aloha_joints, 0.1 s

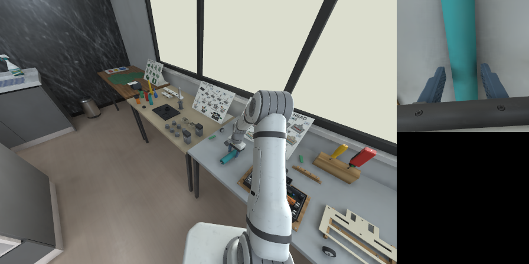R joints 0 43 101 0 36 -136, 609 -3 34, 0 0 -100, 70 71 0, 50. Torso joints 496. Base. Camera 7 160 735, 74 9 -66, 12 -99 0
[0.007, 0.748, 1.760, 0.004, 0.633, -2.374, 0.45, 0.496, 0.000, 0.000, 0.000]

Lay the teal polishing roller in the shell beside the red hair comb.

[0.007, 0.748, 1.760, 0.004, 0.633, -2.374, 0.41, 0.496, 0.000, 0.000, 0.000]
